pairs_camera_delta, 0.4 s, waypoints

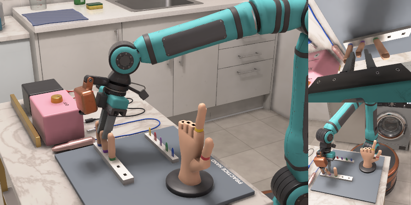R -144 85 1276, -28 93 25, 46 35 -81, 28. Camera 674, -1 -92 -40

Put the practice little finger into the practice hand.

position x=+1 y=+1 z=+0 grip=-28
